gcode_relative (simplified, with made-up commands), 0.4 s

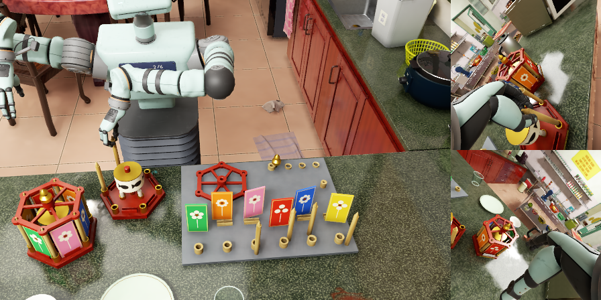R 387 -340 354, 0 0 -100, 100 0 0, 81, tips 13 -10 103, 18 89 104, 3 90 105. L 365 -111 184, -7 1 -100, -84 53 7, 7, tips 13 -29 104, 19 -49 103, 4 -48 101. Base. Camera 1349 159 1036, -73 6 -68, 8 100 0

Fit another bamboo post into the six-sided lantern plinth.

T1 G91 G1 X-0.3 Y0.0 Z0.1
T2 G91 G1 X-1.2 Y0.4 Z-2.7 A0.0 B0.0 C0.0 S0.0
